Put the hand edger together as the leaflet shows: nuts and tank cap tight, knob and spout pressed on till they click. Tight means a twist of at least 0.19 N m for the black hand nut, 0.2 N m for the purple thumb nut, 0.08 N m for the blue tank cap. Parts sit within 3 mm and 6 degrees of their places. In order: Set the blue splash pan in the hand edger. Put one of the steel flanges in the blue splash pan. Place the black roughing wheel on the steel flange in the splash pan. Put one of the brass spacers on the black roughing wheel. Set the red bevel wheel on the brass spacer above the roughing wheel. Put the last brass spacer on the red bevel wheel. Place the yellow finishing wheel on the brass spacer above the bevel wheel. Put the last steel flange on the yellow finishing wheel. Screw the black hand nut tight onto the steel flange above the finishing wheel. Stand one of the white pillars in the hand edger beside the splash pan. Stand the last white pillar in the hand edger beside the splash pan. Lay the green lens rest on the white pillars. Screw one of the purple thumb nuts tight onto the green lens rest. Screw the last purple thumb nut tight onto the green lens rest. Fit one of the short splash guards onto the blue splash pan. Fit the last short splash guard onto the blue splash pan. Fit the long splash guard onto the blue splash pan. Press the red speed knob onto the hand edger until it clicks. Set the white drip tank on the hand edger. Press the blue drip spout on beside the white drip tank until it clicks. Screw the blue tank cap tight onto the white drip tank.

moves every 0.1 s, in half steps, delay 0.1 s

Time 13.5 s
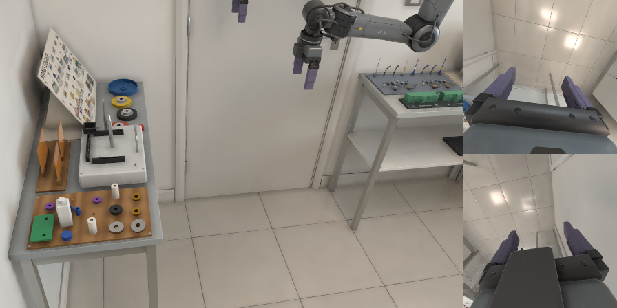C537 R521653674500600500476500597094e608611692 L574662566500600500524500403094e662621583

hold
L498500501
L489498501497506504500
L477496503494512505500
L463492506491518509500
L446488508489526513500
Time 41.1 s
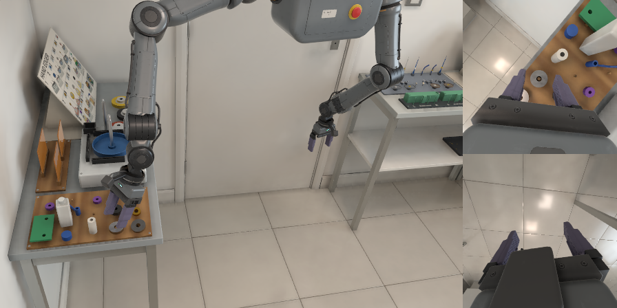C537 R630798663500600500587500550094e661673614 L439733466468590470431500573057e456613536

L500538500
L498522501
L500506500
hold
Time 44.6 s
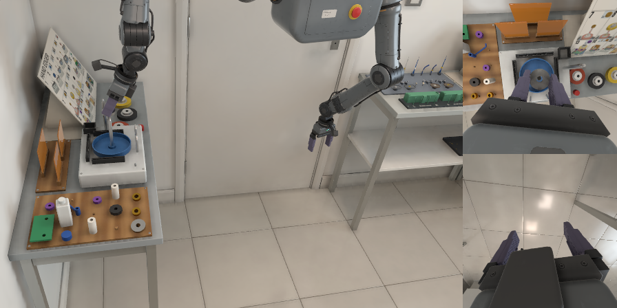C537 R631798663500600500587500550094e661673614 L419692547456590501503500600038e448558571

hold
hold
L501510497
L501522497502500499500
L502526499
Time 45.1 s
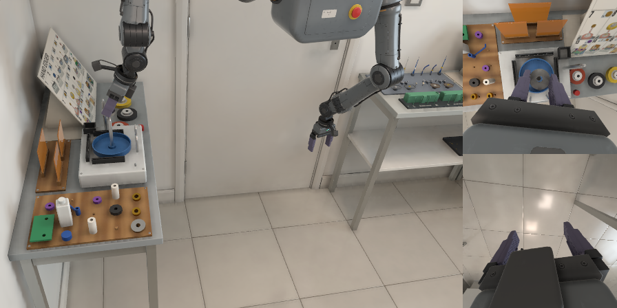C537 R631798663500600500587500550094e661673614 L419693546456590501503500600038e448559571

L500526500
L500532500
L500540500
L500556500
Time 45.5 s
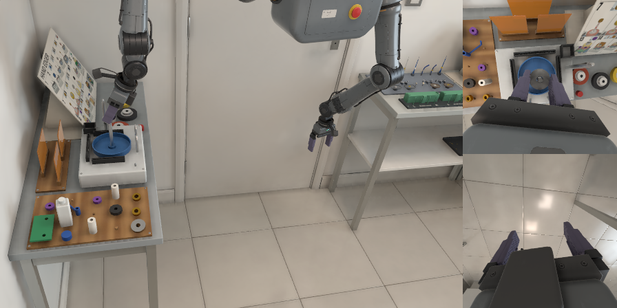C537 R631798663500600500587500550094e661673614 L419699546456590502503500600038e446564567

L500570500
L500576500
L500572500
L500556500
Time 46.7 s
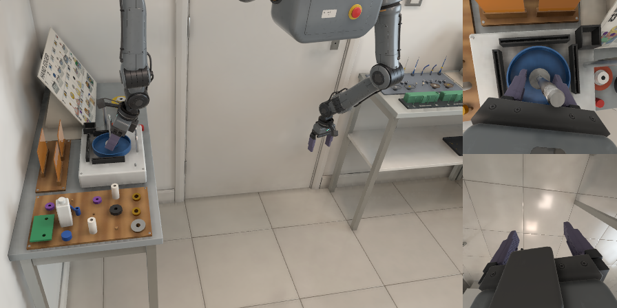C537 R631798663500600500587500550094e661673614 L419724546456590502503500600052e445586555

hold
hold
hold
R500490500e500490500 L500490500e497490504
R500474500e500474500 L500474500e497474504
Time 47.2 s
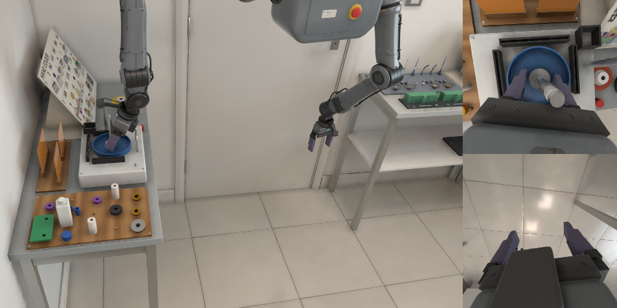C537 R631798663500600500587500550094e661673614 L419724546456590502503500600052e445586555

R500460500e502462499 L500460500e499460503
R500452500e504458495 L500452500e500452504
R500452500e503458494 L500452500e500452504
R500460500e499460498 L500458500e500458500
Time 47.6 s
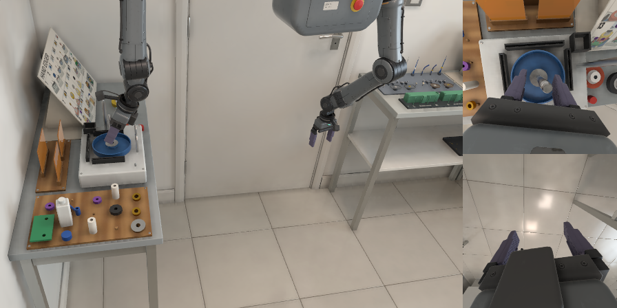C537 R631789663500600500587500550094e661665613 L419716546456590502503500600052e444577556

R500462500e498460501 L500462500e500462500
R500466500e498462505 L500468500e501466497
R500478500e494470510 L500480500e501478493
hold
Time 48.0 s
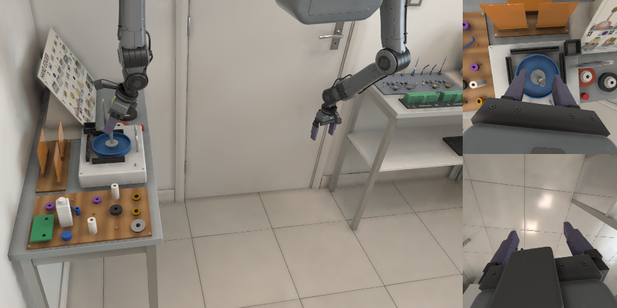C537 R631781663500600500587500550094e661656613 L419707546456590502503500600052e444569556

hold
hold
hold
hold
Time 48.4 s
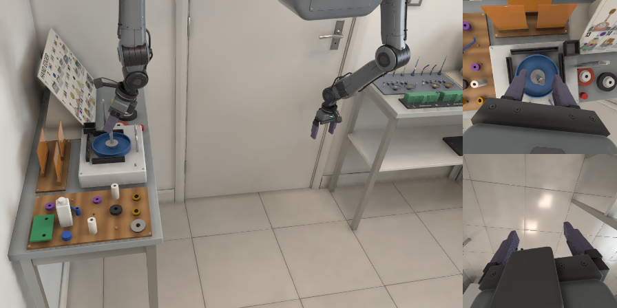C537 R631780663500600500587500550094e661655614 L419706546456590502503500600052e445568555

R500500500 L500476500
L501450502
L497430511
L498426522
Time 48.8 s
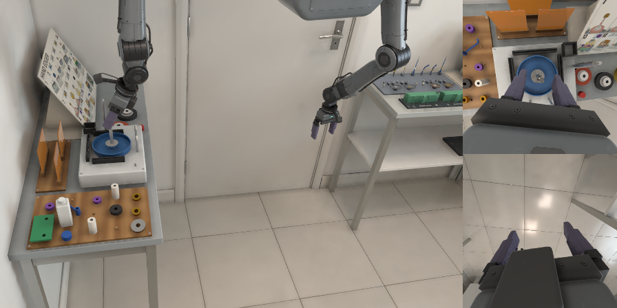C537 R631780663500600500587500550094e661655614 L419701546456590502503500600052e444563558

L496450545
L497484567
L497518590
L496546604
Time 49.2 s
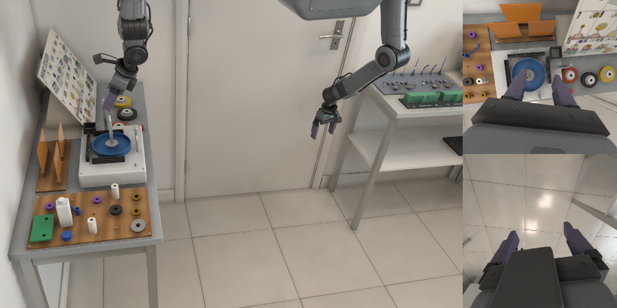C537 R630780663500600500587500550094e661655614 L418690556456590502503499600052e445551565

L496562608
L495566607
L494568605
L493570603
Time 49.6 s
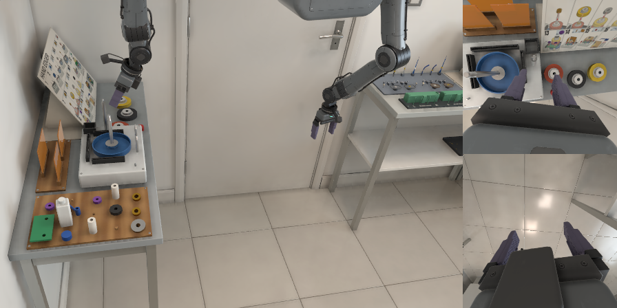C537 R631780663500600500587500550094e661655614 L417703579456590502503499600052e444565558

L495570602
L497568601498498501500
L497568601
L497564597500500500500
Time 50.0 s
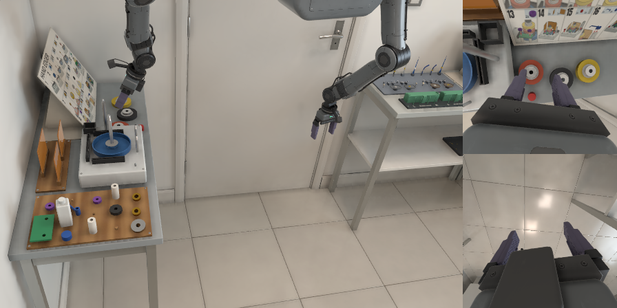C537 R631780663500600500587500550094e661655614 L416718602456590501502500600052e449596551

L497550576
L497534551
L499518523
hold
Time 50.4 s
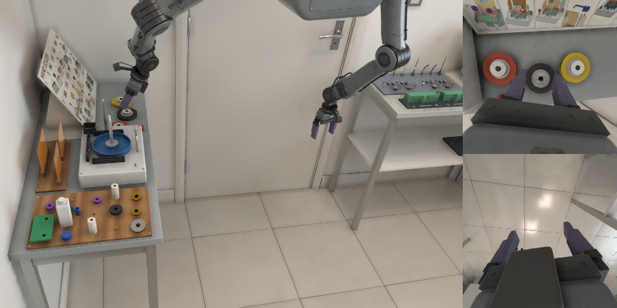C537 R631780663500600500587500550094e661655614 L415730619456590501502500600052e455617559

hold
hold
L500516500
L500532500500502500500
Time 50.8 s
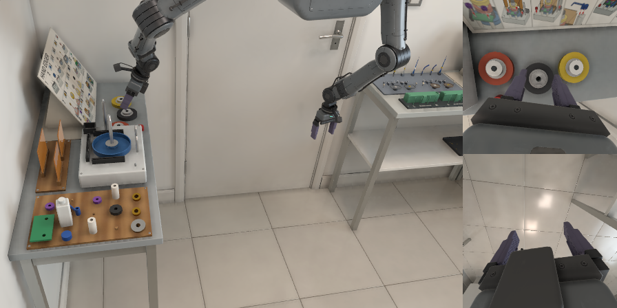C537 R631780663500600500587500550094e661655614 L415730620456590501502500600052e456618559

L503538501
L502536499
L500522500
hold
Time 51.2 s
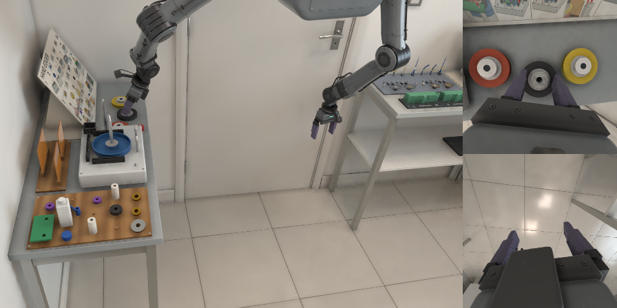C537 R631780663500600500587500550094e661655614 L415738620456590501503500600052e458623562

hold
L500500500500500500460
L500500500500500500460
L500500500500500500460
hold
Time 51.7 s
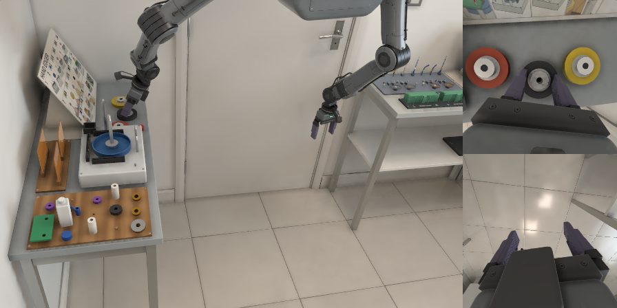C537 R631780663500600500587500550094e661655614 L415739620456590501503500600052e458624562

hold
L500500500500500500461
hold
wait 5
L502476499
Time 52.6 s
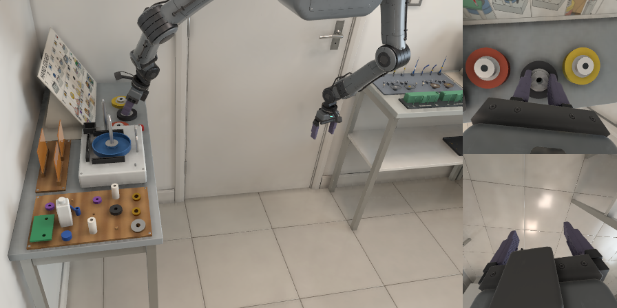C537 R631780663500600500587500550094e661655614 L415739620456590501503500600034e458624562

L502448495
L496418480
L496396462
L498392440
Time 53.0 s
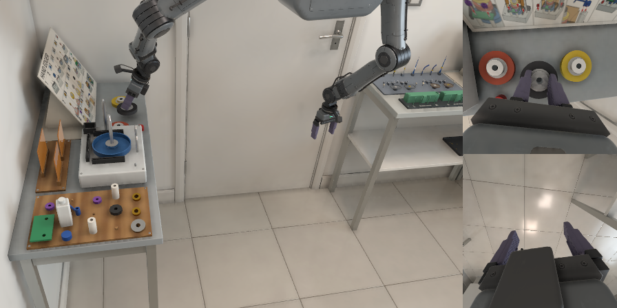C537 R631780663500600500587500550094e661655614 L416725617456590501503500600034e452609555

L501398425
L505408414
R500500500 L504418405
L504426396
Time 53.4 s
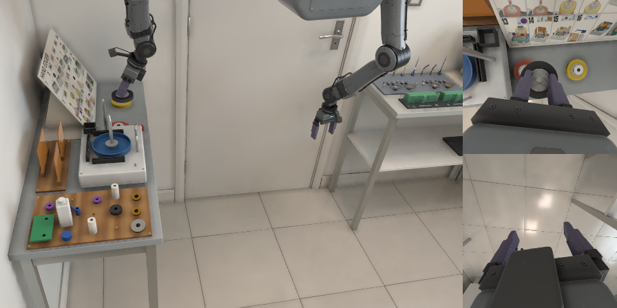C537 R631780663500600500587500550094e661655614 L416706602456590501503500600034e446583553

L504432392
L504438387
L503442385
L504448383
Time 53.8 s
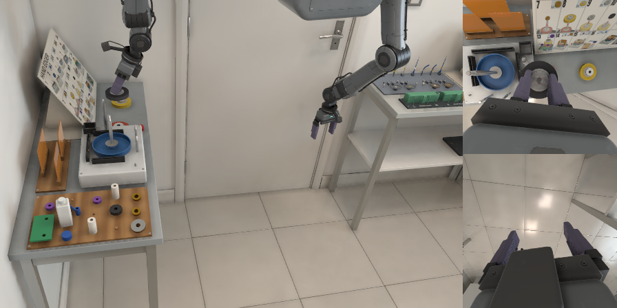C537 R631780663500600500587500550094e661655614 L417691579456590501503500600034e445552564

L505460385500500500500
L504482396
L503502415
L503524444
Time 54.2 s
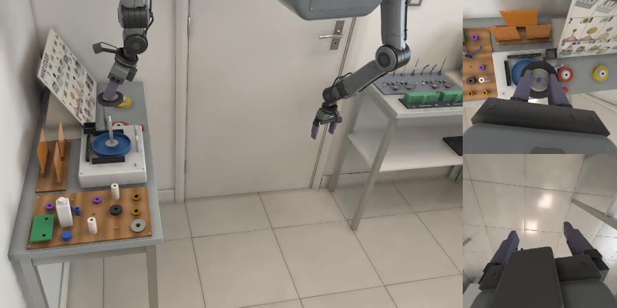C537 R631780663500600500587500550094e661655614 L418683554456590501503500600034e447545566

L500534475
L501524493
hold
hold
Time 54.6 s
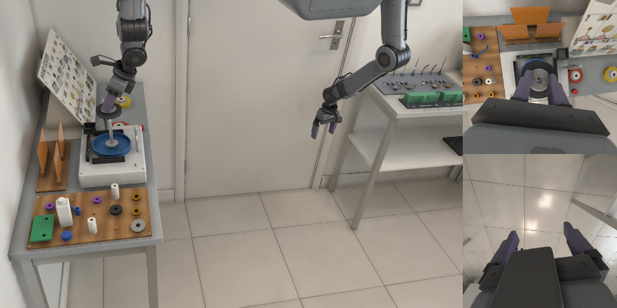C537 R631780663500600500587500550094e661655614 L419688546456590501503500600034e446551562

hold
L498510501
L496520500
L498524501501500502500
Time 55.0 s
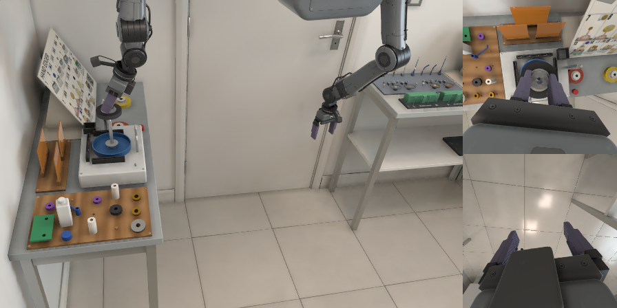C537 R631780663500600500587500550094e661655614 L419689546456590501503500600034e445552562

L500524500
L500526500
L500532500
L500548500
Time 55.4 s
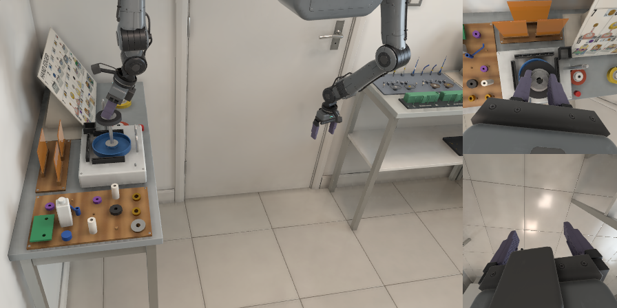C537 R631780663500600500587500550094e661655614 L418695546456590502503500600034e445558559

L500564500
L500572500
L501568502
L500554500
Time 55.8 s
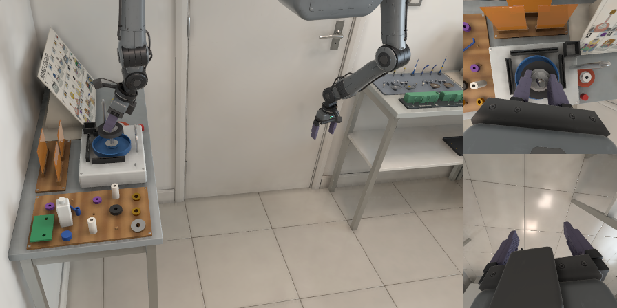C537 R631780663500600500587500550094e661655614 L418709546456590502503500600034e445570553

L498536501
L500520500
L500508500500500500512
hold
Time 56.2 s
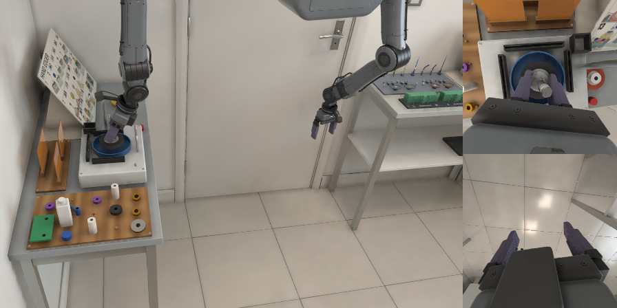C537 R631780663500600500587500550094e661655614 L418718546456590502503500600034e447579549

L500500500
hold
hold
hold
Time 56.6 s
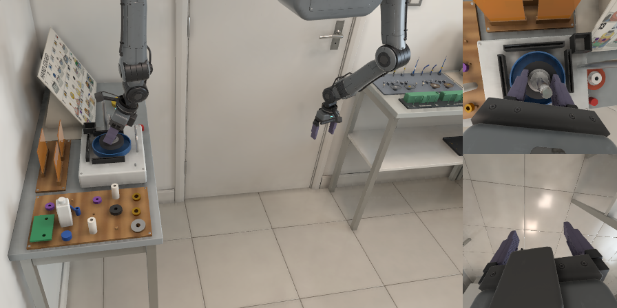C537 R631780663500600500587500550094e661655614 L418718546456590502503500600046e447579549

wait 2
L500478500
L500452500
L497420499
L499400498502498499500
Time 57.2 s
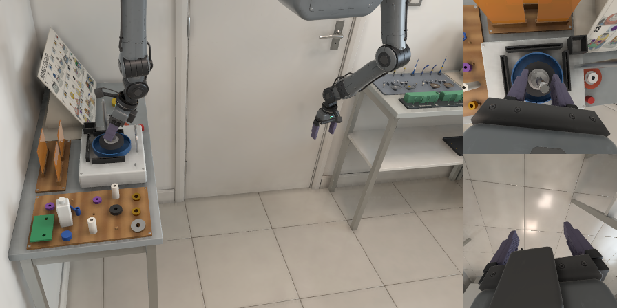C537 R631780663500600500587500550094e661655614 L418713546456590502503500600046e446574551

L503402492501492497500
L510422481501484497494
L522458464502468495500
L532494445503450492500
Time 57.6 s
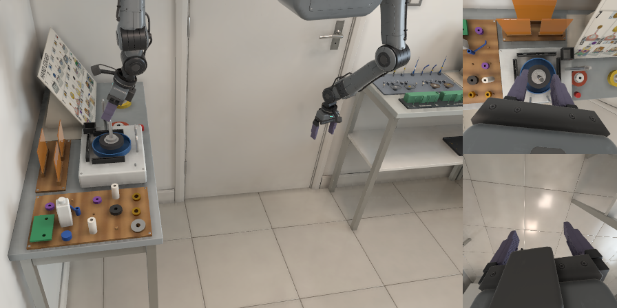C537 R630780663500600500587500550094e661655614 L419693544457590499497499600046e445555560

L543532428503434489500
L552562414503424489500
L555576415506422490500
L552580418507424492500
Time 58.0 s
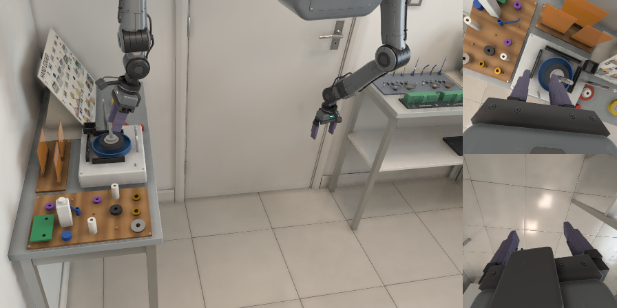C537 R630780663500600500587500550094e661655614 L428699529468593484451498587040e445559557

L551582421507424492500
L552584423510424493500
L550580424512426496500
L547574430510432497500
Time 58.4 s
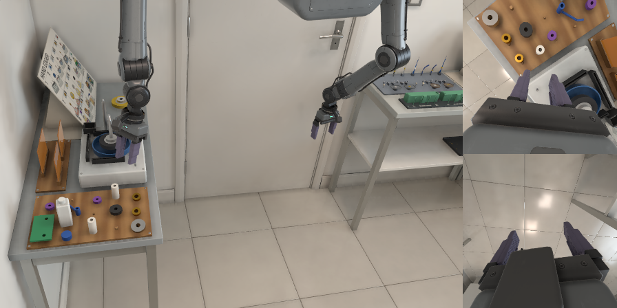C537 R631780663500600500587500550094e661655614 L440717511486596477411498545040e447577549

L536558447506446499500
L524538465504464500500
L511518483503482501500
hold
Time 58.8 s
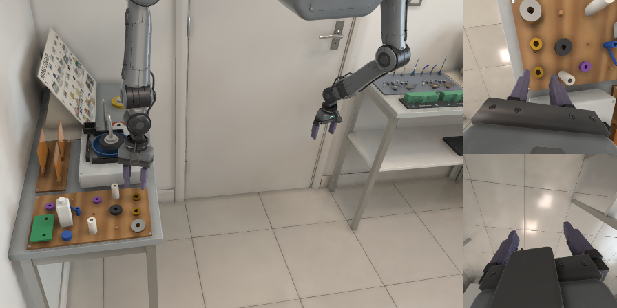C537 R631780663500600500587500550094e661655614 L448730499497598479400498505040e452592543

hold
L498500501
hold
L500510500501500497500
L497526499503500496500
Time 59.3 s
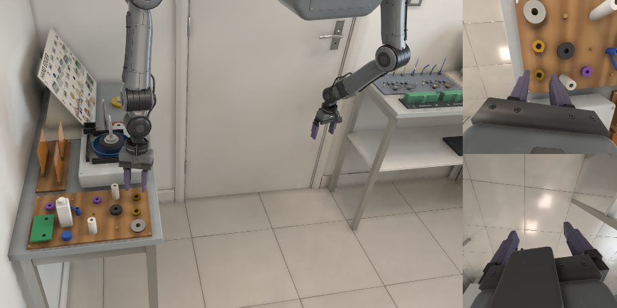C537 R631780663500600500587500550094e661655614 L448731498497598479400497502040e452593542

L497536499503500496500
L500538500
L501530502
hold
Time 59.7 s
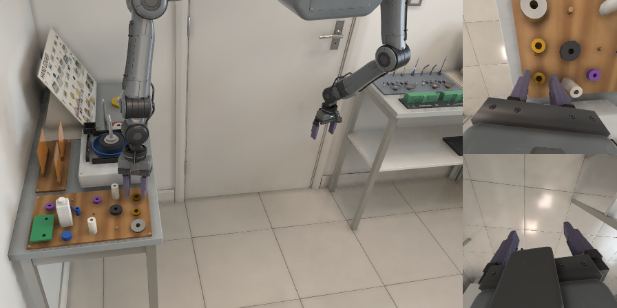C537 R631780663500600500587500550094e661655614 L448738498500598480400500502040e455600541

L498502501
L497500499500500500460
hold
hold
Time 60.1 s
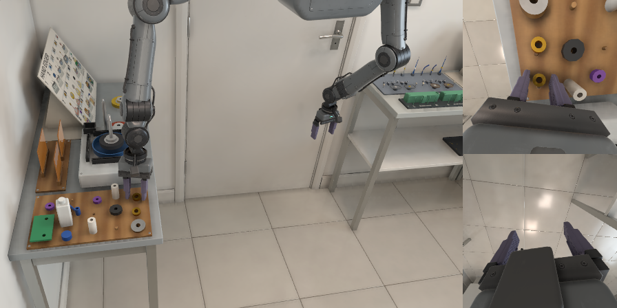C537 R631780663500600500587500550094e661655614 L448740498500598481400500502040e456602541

hold
hold
hold
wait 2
L497476504
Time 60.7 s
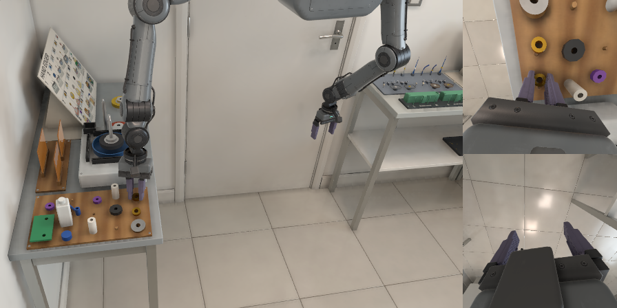C537 R631780663500600500587500550094e661655614 L448740498500598481400500502024e456602541

L492450511
L478428532496500500500
L467414553491500500500
L458410570488500499500
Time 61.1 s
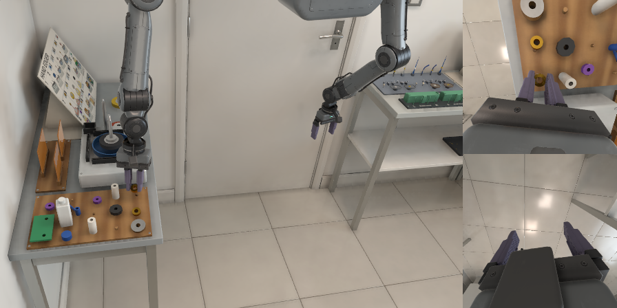C537 R631780663500600500587500550094e661655614 L446730501499598479400500502024e451591544

L454414576487500498500
L452420581487500498500
L451422582488500499500
L450424585487502500500
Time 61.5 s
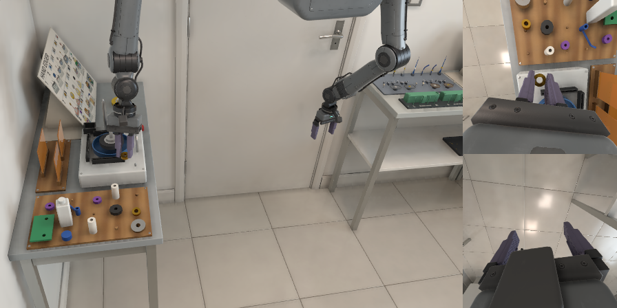C537 R631780663500600500587500550094e661655614 L436711518499595470400500502024e446570552

L448426586487500500500
L449436583486500498500
L454448576486500498500
L468474555491500500500
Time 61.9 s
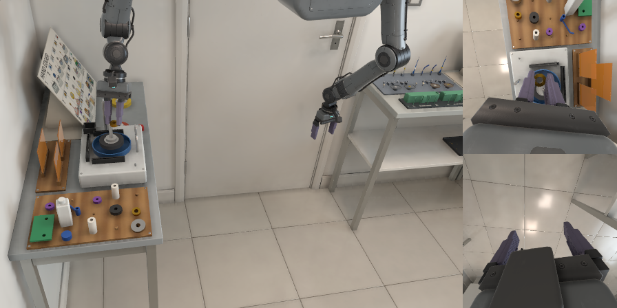C537 R631780663500600500587500550094e661655614 L425695537499592461400500503024e446558556

L481498533496500500500
L491506514
hold
hold
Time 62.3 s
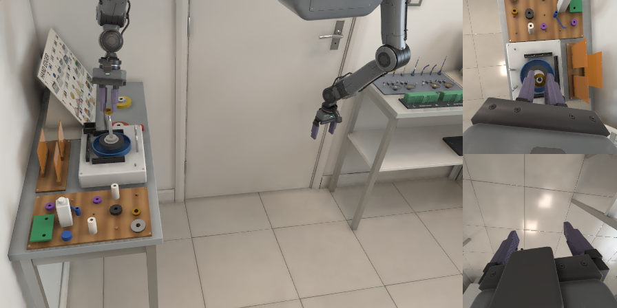C537 R631780663500600500587500550094e661655614 L420691545499590457400500503024e445561556

hold
L500514500498500501500
L498524501
L500528500
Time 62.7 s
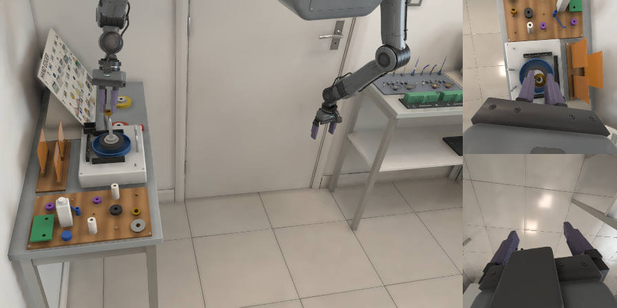C537 R631780663500600500587500550094e661655614 L420694545498590456400500503024e445563556

L500530500
L500534500
L500540500
L500556500
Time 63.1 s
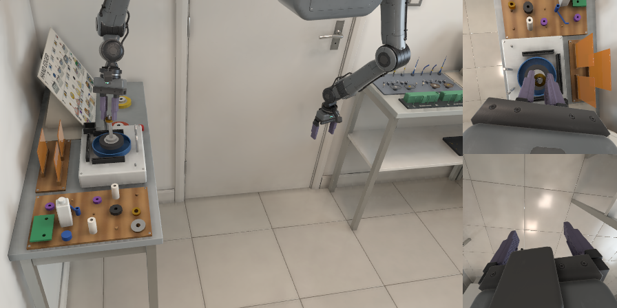C537 R631780663500600500587500550094e661655614 L419701545498590456400500503024e445570554

L500570500
L500564500
L500546500
L500526500
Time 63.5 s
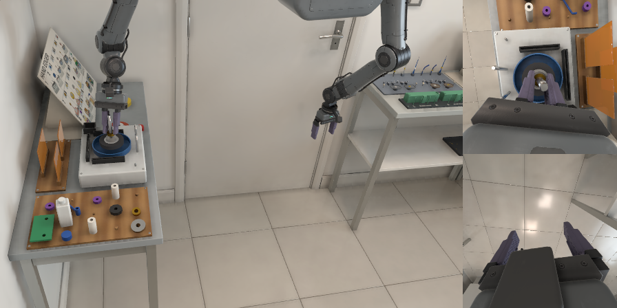C537 R631780663500600500587500550094e661655614 L420714545499590456400500503024e446585552

L500510500500500500513
hold
hold
hold
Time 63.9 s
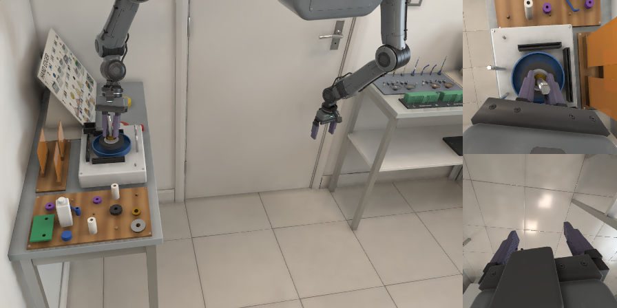C537 R631780663500600500587500550094e661655614 L419716545499590456400500503025e447589552

hold
hold
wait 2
L500478500
L498452505
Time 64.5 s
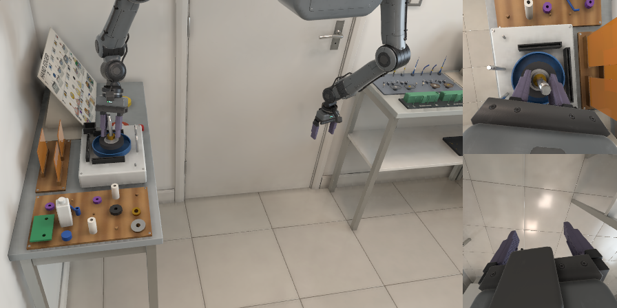C537 R631780663500600500587500550094e661655614 L420717545499590456400500503037e447589552

L493426522504500500500
L493412542512500501516
L491422573520500499500
L488444599528500497500
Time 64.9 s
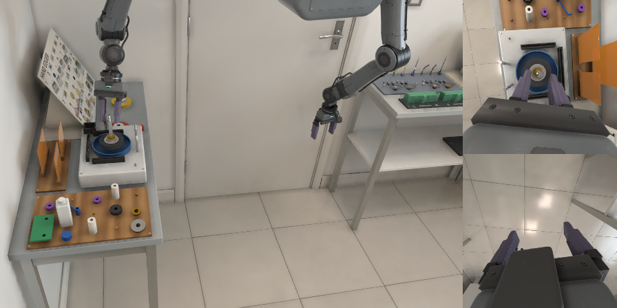C537 R631780663500600500587500550094e661655614 L419702550498591460400499503037e445572554

L487470617533500498500
L486494625533498498500
L487524617530498498500
L489550603529500499500
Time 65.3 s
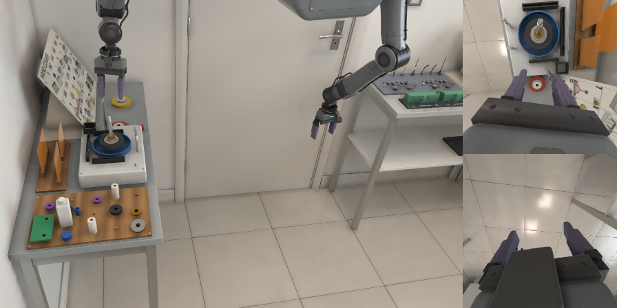C537 R631780663500600500587500550094e661655614 L416694574499598481400500503053e445565555

L492580579522500500500
L492604554516500501500
L497616529
L500612509503500501500
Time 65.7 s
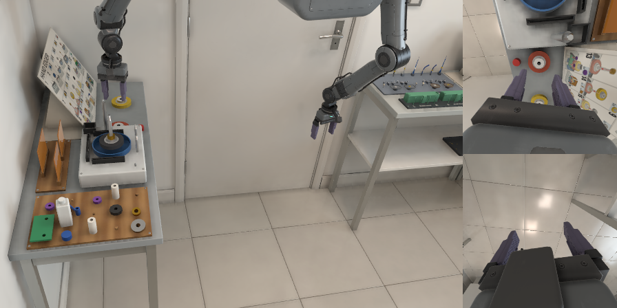C537 R630780663500600500587500550094e661655614 L414711593500600499400500503053e446587554

L501590502
L499562498
L499530498
L499510498
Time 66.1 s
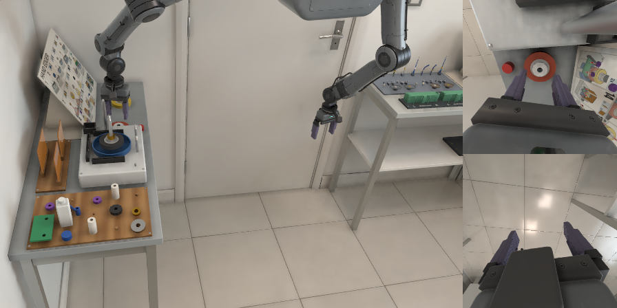C537 R631780663500600500587500550094e661655614 L414730594501600500400501503053e450607558

hold
hold
L502516499
L502532499
